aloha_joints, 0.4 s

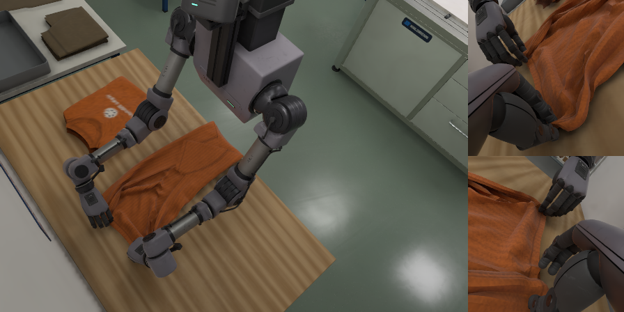R joints 29 -9 58 39 -82 -86, 530 -48 24, 1 17 -99, 7 98 17, 36, tips 15 21 124, 23 73 125, 5 73 125, -13 73 121, -34 73 109. L joints 19 0 75 38 -88 -81, 495 157 21, 0 -3 -100, -14 99 -3, 0, tips 15 -37 126, 21 -52 126, 5 -52 127, -11 -48 122, -28 -48 109. Torso joints 554. Base. Camera 678 537 1362, -45 -31 -84, -74 65 16
[0.333, -0.006, 1.306, 0.666, -1.534, -1.415, 0.00, 0.015, -0.037, 0.126, 0.021, -0.052, 0.126, 0.005, -0.052, 0.127, -0.011, -0.048, 0.122, -0.028, -0.048, 0.109, 0.500, -0.152, 1.007, 0.683, -1.423, -1.509, 0.38, 0.015, 0.021, 0.124, 0.023, 0.073, 0.125, 0.005, 0.073, 0.125, -0.013, 0.073, 0.121, -0.034, 0.073, 0.109, 0.554, 0.000, 0.000, 0.000]

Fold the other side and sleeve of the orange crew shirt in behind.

[0.334, -0.006, 1.305, 0.666, -1.534, -1.415, 0.00, 0.019, -0.071, 0.110, 0.020, -0.036, 0.119, 0.005, -0.041, 0.121, -0.011, -0.048, 0.122, -0.029, -0.049, 0.109, 0.483, -0.171, 1.094, 0.660, -1.472, -1.461, 0.37, 0.015, 0.022, 0.124, 0.023, 0.073, 0.125, 0.005, 0.073, 0.126, -0.014, 0.073, 0.121, -0.034, 0.073, 0.109, 0.554, 0.000, 0.000, 0.000]
